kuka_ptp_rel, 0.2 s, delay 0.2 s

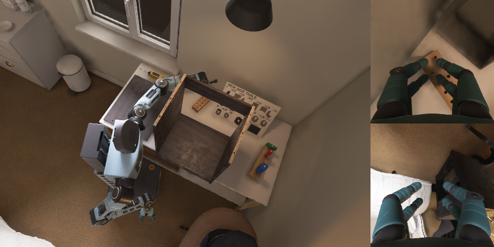R joints -44 25 -14 127 -19 -92 28, 180 -332 620, 0 -50 -87, 100 0 0, 40, tips 19 -28 131, 19 28 131, -19 28 131, -19 -28 131. L joints 64 68 -63 50 83 -62 86, 551 634 826, 39 11 -91, 28 -96 0, 15, tips 19 15 131, 19 -15 131, -19 -16 131, -19 16 131. Torso joints 612. Base. Camera 304 -388 2448, 4 41 -91, 99 8 8

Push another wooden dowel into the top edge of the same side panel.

R: PTP_REL {A1 -0.12, A2 0.05, A3 0.07, A4 0.27, A5 0.03, A6 -0.13, A7 -0.04}
R: GRIP(39.8)
L: PTP_REL {A1 1.13, A2 -0.35, A3 -2.42, A4 -0.87, A5 1.32, A6 0.86, A7 -0.34}
L: GRIP(15.0)
SET_torso({t1 -1.1})
